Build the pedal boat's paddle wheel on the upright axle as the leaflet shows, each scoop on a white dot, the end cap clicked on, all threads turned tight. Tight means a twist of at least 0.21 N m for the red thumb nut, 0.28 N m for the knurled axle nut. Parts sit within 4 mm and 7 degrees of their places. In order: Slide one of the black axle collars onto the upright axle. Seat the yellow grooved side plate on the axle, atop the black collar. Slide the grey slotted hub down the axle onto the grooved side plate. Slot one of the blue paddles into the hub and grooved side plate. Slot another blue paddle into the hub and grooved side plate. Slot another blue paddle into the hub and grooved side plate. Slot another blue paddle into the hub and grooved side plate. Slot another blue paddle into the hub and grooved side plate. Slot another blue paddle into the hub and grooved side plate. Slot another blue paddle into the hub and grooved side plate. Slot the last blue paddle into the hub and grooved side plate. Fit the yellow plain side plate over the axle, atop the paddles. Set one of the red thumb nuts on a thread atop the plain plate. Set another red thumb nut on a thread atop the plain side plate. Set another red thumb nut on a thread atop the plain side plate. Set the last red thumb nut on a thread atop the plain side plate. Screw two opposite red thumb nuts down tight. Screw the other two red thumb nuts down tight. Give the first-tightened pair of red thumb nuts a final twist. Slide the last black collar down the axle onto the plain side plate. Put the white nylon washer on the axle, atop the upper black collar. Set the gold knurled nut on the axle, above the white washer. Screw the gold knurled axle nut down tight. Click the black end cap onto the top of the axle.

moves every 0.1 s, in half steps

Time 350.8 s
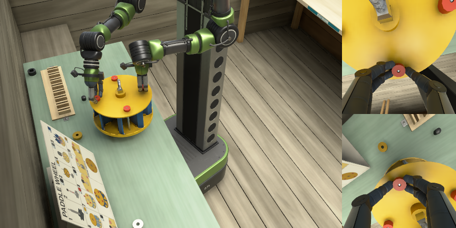C545 R420761529500600500506500600021t500480645i512518645m488518645e453706627 L467761547500600500489500599022t500521645i512483646m488481646e547706565

R504496503500388500500t500498500i500503500m500503500 L501496502500394500500t500503500i500497500m500497500
R501496502500366500500t500497499i500504500m500504500 L501496502500372500500t500503500i500496500m500497500
R501496502500354500500 L501496502500360500500i500496500m500497500
R500496500499352498500m500502500 L500498500501358502500
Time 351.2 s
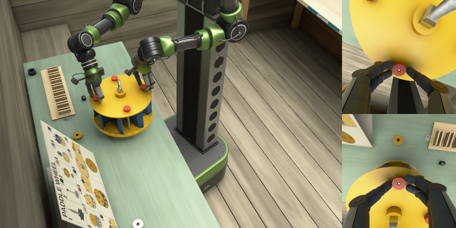C545 R420760530499600501436499577028t500477644i512522646m488522645e449705621 L467761547502600500427501568029t500524645i512479646m488478646e556703570

R500498500499356498500t500499501i500502501m500502501 L500498500501364502500t500501500i500497500m500497500
R502500499499370498500t500501501i500497501m500497501 L498498501499376503500t500496500i500504500m500505500
R501500502501390497500t500502501m500497501 L498498501499396503500i500504500m500505500
R503498501501430497500t500503500i500496500m500496500 L496498502498434505500t500499500
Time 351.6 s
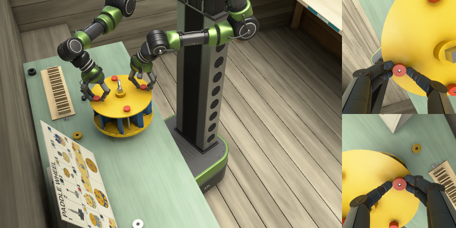C545 R420761529499600499401500516025t500477645i512520647m488520647e443700610 L467761547502600501400501507025t500522645i512481646m488481647e566700568

R501498502502486499500t500504500i500496500m500495500 L499500503498488505500t500502500i500504500m500504500
R501500502500544500500i500496500 L501500502499540503500t500496499i500501500m500502499
R501502502500590500500t500504501m500501500 L502500504498582501500t500490497i500505499m500506498
R502500504500618500500t500502499i500498499m500497499 L499498503498610501500t500483494i500509496m500510496
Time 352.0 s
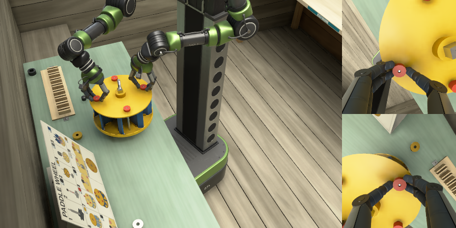C545 R420761529499600500408499538021t500480646i512518647m488519647e443701611 L467761547501600500404501528020t500521645i512483646m488484646e566700569

R502500504500636500500t500509496i500493497m500492497 L500498504501628502500t500485495i500509497
R502500504500646500500t500514494i500489496m500487496 L500498504501638502500t500485495i500509497m500509497
R501500502497650499500 L502498504503642501500t500487495i500507497m500508497
R501498502496646500500t500515494i500489496m500489496 L502496504503638501500t500490497i500506498m500506498
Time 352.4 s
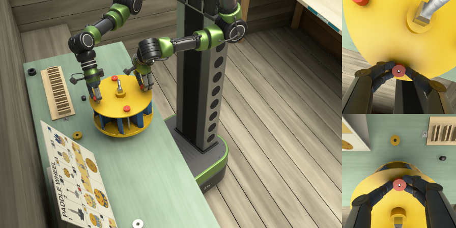C545 R420761529500600502464498593018t500481644i512516646m488516646e450705622 L467761547500600499451501587019t500519644i512483646m488484645e555704569

R503498501496626502500 L502496504503618501500
R503498501496594502500t500511496i500492497m500492497 L502496504503590501500t500493498i500505499m500505499
R503496501496538502500t500504499i500497499m500497499 L502496504502536499500t500498499i500502499m500502499
R503496501496482502500t500499500i500501500m500501500 L501496502502480499500t500501500i500500499m500500499
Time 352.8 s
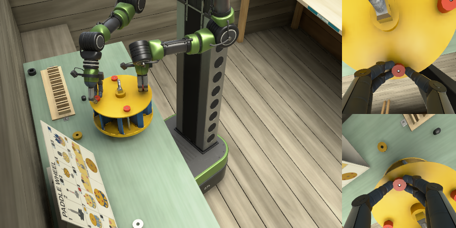C545 R420761529500600501511499599019t500481644i512516646m488517646e453706627 L467761547499600500494500600020t500520645i512482646m488483646e547706565

R504496503498424501500t500498500i500502500m500502500 L501496502499426498500t500502500i500499500m500499500
R504496503500386500500t500497500i500503500m500503500 L501496502500390500500t500503500i500497500m500497500
R503496501500362500500t500496500i500504500m500505500 L501496502500370500500t500503500i500496500m500497500
R502496499497354499500t500496500i500506500m500506500 L500498500500362500500t500503500i500497500
